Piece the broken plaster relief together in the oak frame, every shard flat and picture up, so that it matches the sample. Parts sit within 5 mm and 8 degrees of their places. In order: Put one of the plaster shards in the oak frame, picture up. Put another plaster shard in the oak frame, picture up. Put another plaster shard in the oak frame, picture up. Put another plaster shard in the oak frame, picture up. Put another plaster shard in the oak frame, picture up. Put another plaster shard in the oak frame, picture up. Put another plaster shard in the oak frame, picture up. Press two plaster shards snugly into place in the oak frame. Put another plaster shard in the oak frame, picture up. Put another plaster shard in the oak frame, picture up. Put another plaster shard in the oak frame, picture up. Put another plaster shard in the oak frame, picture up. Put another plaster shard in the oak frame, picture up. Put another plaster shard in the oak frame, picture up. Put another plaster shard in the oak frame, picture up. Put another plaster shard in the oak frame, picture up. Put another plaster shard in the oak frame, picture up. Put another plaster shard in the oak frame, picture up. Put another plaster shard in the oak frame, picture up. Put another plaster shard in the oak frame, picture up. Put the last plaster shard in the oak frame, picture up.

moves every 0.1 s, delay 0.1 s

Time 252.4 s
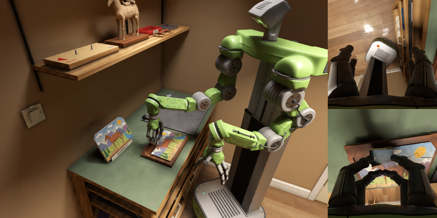C531 R493700490505600498549499587037t518474647i518527647m482506641r482494641e561650519 L563693421500600500425500566126t518574647i518426647m482426647r482574647e633657441

R500502492499496500500
R501503497
R500503499
R500503500500500501500
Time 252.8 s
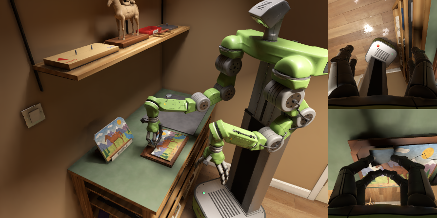C531 R493702487506600498546499589037t518474647i518527647m482506641r482494641e560650518 L563693421500600500425500566126t518574647i518426647m482426647r482574647e633657441

hold
R501501500
hold
hold
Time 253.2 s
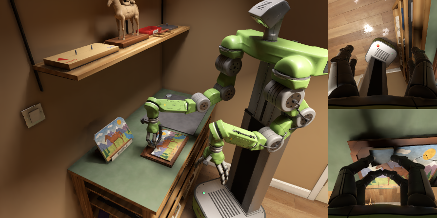C531 R492702487505600498546500589037t518474647i518527647m482506641r482494641e560651518 L563693421500600500425500566126t518574647i518426647m482426647r482574647e633657441

R501499501
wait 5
R501499501
hold
hold
hold
R501500502
R501502504
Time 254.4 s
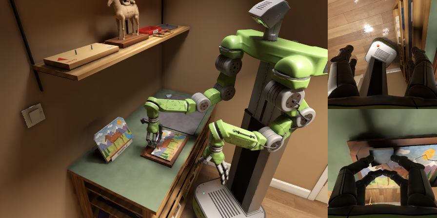C531 R492702488505600498546500589037t518474647i518527647m482506641r482494641e560651518 L563693421500600500425500566126t518574647i518426647m482426647r482574647e633657441

R501504504
R501506502
R503505500
R506503499
